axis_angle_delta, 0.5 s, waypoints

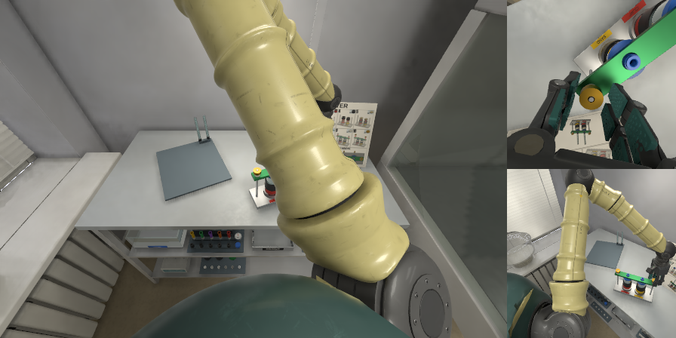R 435 -595 187, 1 1 -100, 96 28 1, 41. Head -39 45. Camera 113 -51 705, 55 -44 -71, -63 -78 0

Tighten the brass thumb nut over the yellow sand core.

position: -0.2 -0.3 0.2; rotation: -0.02 0.00 1.00 31.9
head: 0.1 0.0
